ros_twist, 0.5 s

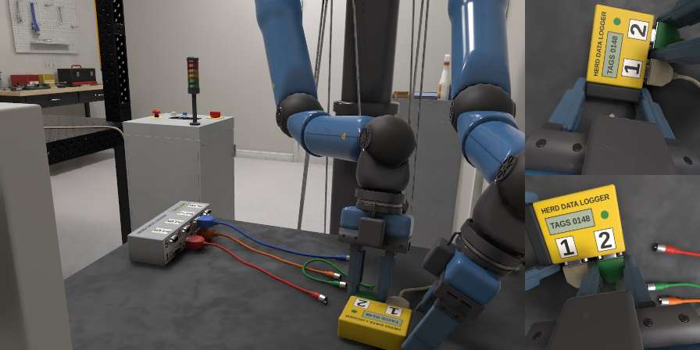R 545 71 19, 26 -4 -97, -14 -99 0, 30. L 612 142 21, -5 -42 -90, -99 16 -2, 65. Base. Camera 1115 93 346, -92 -29 -26, -31 95 1

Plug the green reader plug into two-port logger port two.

right_twist: {linear: {x: -0.021, y: 0.003, z: 0.001}, angular: {x: 0.00, y: 0.03, z: -0.01}}
right_gripper: {position: 0.000}
left_twist: {linear: {x: 0.011, y: -0.001, z: -0.001}, angular: {x: 0.00, y: 0.00, z: 0.08}}
left_gripper: {position: 0.055}
cmd_vel: {linear: {x: 0.000, y: 0.000}, angular: {z: 0.000}}
